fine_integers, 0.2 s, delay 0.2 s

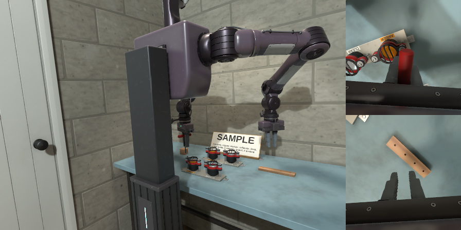R 440 -269 146, 0 0 -100, 74 -67 0, 20. L 239 113 147, 0 0 -100, 41 91 0, 13. Base. Camera -600 -560 439, 74 67 -11, 66 -75 -7
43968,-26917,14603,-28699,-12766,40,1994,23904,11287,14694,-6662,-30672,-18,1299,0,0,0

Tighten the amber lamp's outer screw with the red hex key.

43964,-26892,14616,-28710,-12772,49,1993,24163,11387,14710,5171,-30987,-37,0,-9,-8,2
